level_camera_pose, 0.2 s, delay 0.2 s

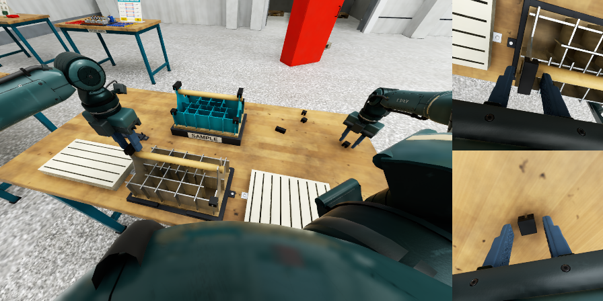R 533 480 484, 0 100 0, 55 0 -83, 42. L -281 332 319, 0 100 1, 98 0 -22, 37. Base. Head -26 48. Camera 507, 0 74 67, 100 0 0
R633620371500600500555500417042 L430583330500600501598500478037 B500500500 E500500

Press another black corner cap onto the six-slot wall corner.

R633620371500600500556500417002
